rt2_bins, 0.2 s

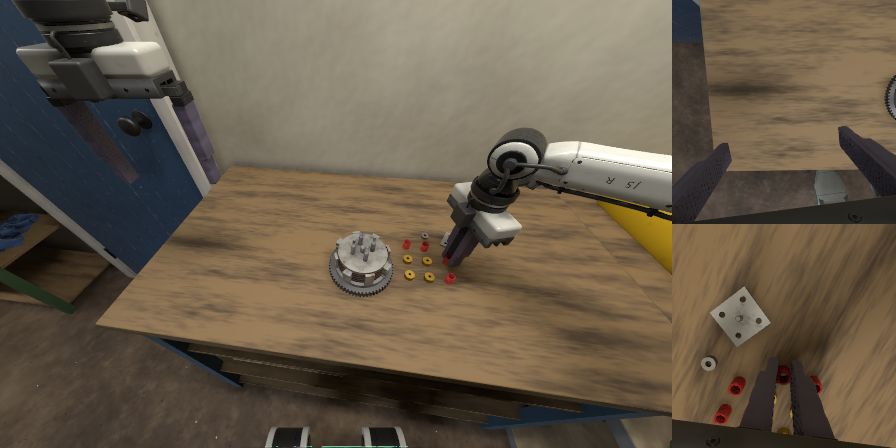R 455 -267 33, 0 0 -100, -99 -17 0, 16. L 463 269 252, 0 0 -100, 0 -100 0, 128. Base. Head 0 46. Camera 151 0 457, 70 0 -72, 0 -100 0

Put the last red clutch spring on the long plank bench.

0 128 127 120 128 127 128 194 128 128 128 128 128 128 0 128 128 128 128 128
